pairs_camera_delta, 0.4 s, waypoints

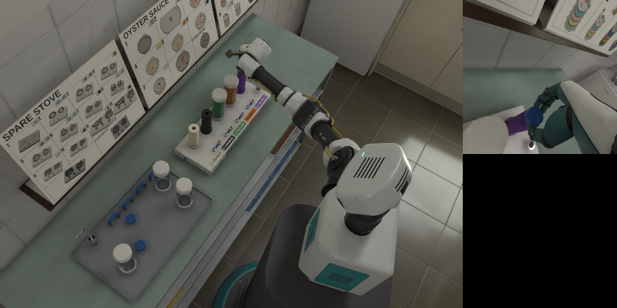R 51 -356 1726, -8 51 86, -16 -86 49, 32, tips 15 22 124, 24 70 126, 7 67 125, -10 42 58, -21 41 52. Base. Camera 1485, 8 -51 -86

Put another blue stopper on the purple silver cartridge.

position x=+0 y=+1 z=+3 grip=-15 thumb thumb_x=+0 thumb_y=+5 thumb_z=-1 index index_x=-1 index_y=-4 index_z=-1 middle middle_x=+0 middle_y=-1 middle_z=+0 ring ring_x=+0 ring_y=+0 ring_z=-1 little little_x=+0 little_y=+0 little_z=+0
